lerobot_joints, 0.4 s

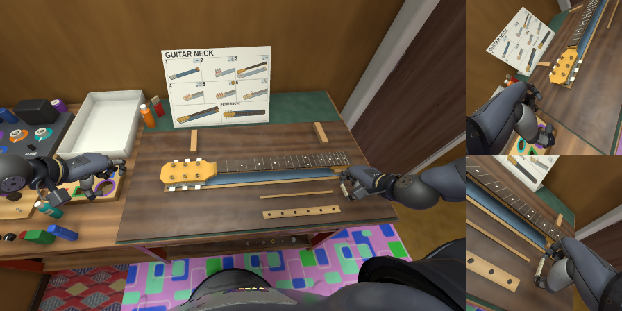R joints -39 118 -25 127 159 35 -43, 351 -415 911, 0 0 -100, 100 -8 0, 24, tips 15 20 125, 15 73 126, 6 45 63, -10 42 56, -22 41 51. L joints 70 82 -89 123 74 -39 6, 435 280 995, 0 0 -100, -77 63 0, 37, tips 15 -11 112, 15 -82 113, 6 -43 74, -10 -41 66, -21 -39 60. Torso joints 789. Base. Head -9 54. Camera 122 -12 1492, 58 -9 -81, -16 -99 0
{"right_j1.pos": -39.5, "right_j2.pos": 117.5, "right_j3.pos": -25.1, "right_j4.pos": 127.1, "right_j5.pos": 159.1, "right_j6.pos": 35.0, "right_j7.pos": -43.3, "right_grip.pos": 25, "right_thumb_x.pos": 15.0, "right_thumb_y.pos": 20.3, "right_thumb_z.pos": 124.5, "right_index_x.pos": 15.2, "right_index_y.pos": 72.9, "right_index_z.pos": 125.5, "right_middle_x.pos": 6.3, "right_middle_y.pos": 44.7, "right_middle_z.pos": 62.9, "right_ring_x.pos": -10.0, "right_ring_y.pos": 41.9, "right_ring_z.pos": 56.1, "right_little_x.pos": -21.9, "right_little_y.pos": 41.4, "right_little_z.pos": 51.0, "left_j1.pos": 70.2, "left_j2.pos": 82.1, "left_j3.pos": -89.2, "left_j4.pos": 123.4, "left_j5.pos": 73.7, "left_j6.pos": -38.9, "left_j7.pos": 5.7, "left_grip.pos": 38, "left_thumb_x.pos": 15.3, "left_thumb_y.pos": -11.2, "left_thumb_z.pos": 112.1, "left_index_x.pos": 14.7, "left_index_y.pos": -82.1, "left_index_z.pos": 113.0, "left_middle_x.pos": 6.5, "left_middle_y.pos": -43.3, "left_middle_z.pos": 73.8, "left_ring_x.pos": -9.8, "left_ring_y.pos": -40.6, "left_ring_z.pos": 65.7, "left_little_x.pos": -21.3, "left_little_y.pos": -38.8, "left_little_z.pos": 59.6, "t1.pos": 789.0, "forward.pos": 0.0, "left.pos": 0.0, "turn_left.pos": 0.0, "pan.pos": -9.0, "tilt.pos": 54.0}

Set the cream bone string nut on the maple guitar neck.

{"right_j1.pos": -53.3, "right_j2.pos": 143.5, "right_j3.pos": -13.2, "right_j4.pos": 134.6, "right_j5.pos": 164.3, "right_j6.pos": 47.4, "right_j7.pos": -22.0, "right_grip.pos": 9, "right_thumb_x.pos": 16.0, "right_thumb_y.pos": 35.2, "right_thumb_z.pos": 121.6, "right_index_x.pos": 16.9, "right_index_y.pos": 57.3, "right_index_z.pos": 122.4, "right_middle_x.pos": 6.3, "right_middle_y.pos": 44.3, "right_middle_z.pos": 62.7, "right_ring_x.pos": -10.1, "right_ring_y.pos": 41.9, "right_ring_z.pos": 56.1, "right_little_x.pos": -21.4, "right_little_y.pos": 41.0, "right_little_z.pos": 51.7, "left_j1.pos": 70.2, "left_j2.pos": 82.1, "left_j3.pos": -89.2, "left_j4.pos": 123.4, "left_j5.pos": 73.9, "left_j6.pos": -38.8, "left_j7.pos": 5.5, "left_grip.pos": 38, "left_thumb_x.pos": 15.3, "left_thumb_y.pos": -11.1, "left_thumb_z.pos": 112.1, "left_index_x.pos": 14.5, "left_index_y.pos": -81.7, "left_index_z.pos": 113.1, "left_middle_x.pos": 5.8, "left_middle_y.pos": -43.4, "left_middle_z.pos": 73.2, "left_ring_x.pos": -9.8, "left_ring_y.pos": -40.6, "left_ring_z.pos": 65.2, "left_little_x.pos": -20.7, "left_little_y.pos": -38.8, "left_little_z.pos": 59.5, "t1.pos": 788.9, "forward.pos": 0.0, "left.pos": 0.0, "turn_left.pos": 0.0, "pan.pos": -9.0, "tilt.pos": 54.0}
